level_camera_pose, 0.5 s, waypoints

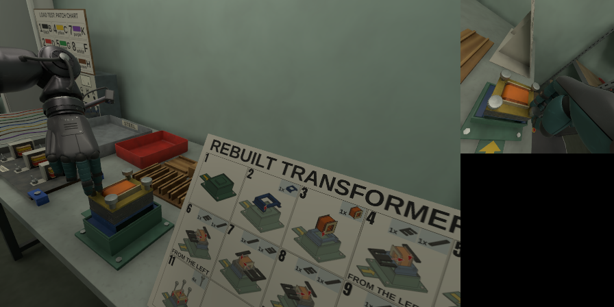R -252 269 390, 0 100 0, 59 0 -81, 11, tips 8 34 121, 24 59 122, 6 62 123, -8 28 66, -17 30 57. Base. Camera 402, 3 42 91, 100 -8 0
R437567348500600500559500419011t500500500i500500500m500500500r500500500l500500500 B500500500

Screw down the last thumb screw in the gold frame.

R437567348499600500550501413000t499500500i500501500m501501500r500500498l500500501
